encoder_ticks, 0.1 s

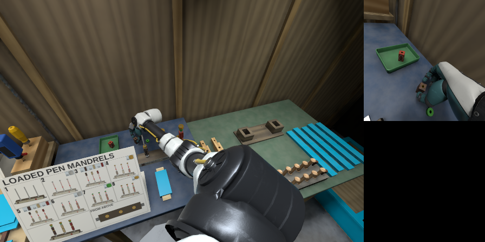R joints 27 26 57 42 -51 -6, 562 -425 838, 5 26 -97, 99 -17 0, 18, tips 15 24 124, 15 70 125, 6 43 73, -10 40 65, -22 39 58. Torso joints 447. Base. Head -58 45. Camera 36 -74 1552, 38 -60 -71, -85 -53 0
2357,2346,2695,2523,1467,1977,18,15,24,124,15,70,125,6,43,73,-10,40,65,-22,39,58,447,0,0,2048,1390,2558

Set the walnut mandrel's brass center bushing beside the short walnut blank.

2342,2377,2781,2555,1392,1977,18,15,24,124,15,70,125,6,43,74,-10,40,65,-21,39,60,447,0,0,2048,1390,2558
